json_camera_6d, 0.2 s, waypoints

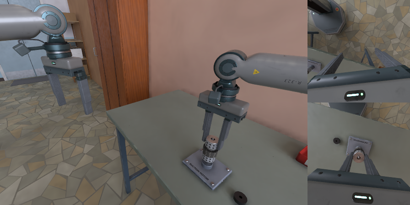R 201 133 486, 0 89 45, -65 -34 68, 42. L -279 12 498, 0 89 45, -90 -20 40, 128. Camera 1330, 0 -89 -45
{"right": {"position": [0.201, 0.133, 0.486], "rotation": [-0.760, 0.294, -0.579, -0.649, -0.342, 0.679], "gripper": 0.042}, "left": {"position": [-0.279, 0.012, 0.498], "rotation": [-0.444, 0.404, -0.800, -0.896, -0.200, 0.397], "gripper": 0.128}}

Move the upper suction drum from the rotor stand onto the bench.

{"right": {"position": [0.204, 0.087, 0.463], "rotation": [-0.761, 0.294, -0.579, -0.649, -0.341, 0.680], "gripper": 0.033}, "left": {"position": [-0.279, 0.012, 0.497], "rotation": [-0.444, 0.404, -0.800, -0.896, -0.200, 0.396], "gripper": 0.128}}
